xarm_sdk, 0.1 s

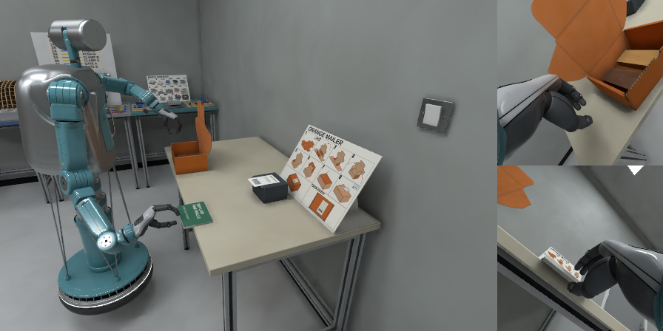R 373 -484 787, 95 5 -30, 30 1 95, 28, tips 15 26 124, 21 68 125, 4 68 125. L 444 202 914, 8 -2 -100, -96 26 -9, 24, tips 15 -28 124, 21 -66 126, 4 -67 126. Base. Camera 342 -1381 1366, 31 87 -40, 94 -33 1
right.set_servo_cartesian([372.7, -484.2, 787.2, 107.6, -0.1, 92.8])
right.set_gripper_position(246)
right.move_thumb(15.4, 25.7, 124.2)
right.move_index(21.1, 68.4, 125.1)
right.move_middle(4.2, 68.5, 125.1)
left.set_servo_cartesian([443.6, 201.7, 913.9, -175.0, 0.1, -105.0])
left.set_gripper_position(211)
left.move_thumb(15.5, -27.6, 124.4)
left.move_index(20.8, -66.3, 125.5)
left.move_middle(4.4, -66.5, 125.6)
base.move(0.0, 0.0, 0.0)

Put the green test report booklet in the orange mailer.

right.set_servo_cartesian([381.5, -483.1, 787.1, 107.9, -0.2, 92.9])
right.set_gripper_position(248)
right.move_thumb(15.5, 25.0, 124.3)
right.move_index(21.0, 68.1, 125.2)
right.move_middle(4.2, 68.4, 124.8)
left.set_servo_cartesian([443.7, 201.7, 913.8, -175.0, 0.1, -105.0])
left.set_gripper_position(216)
left.move_thumb(15.6, -27.2, 124.5)
left.move_index(20.8, -66.5, 125.6)
left.move_middle(4.4, -66.7, 125.7)
base.move(-0.2, -0.1, 0.0)
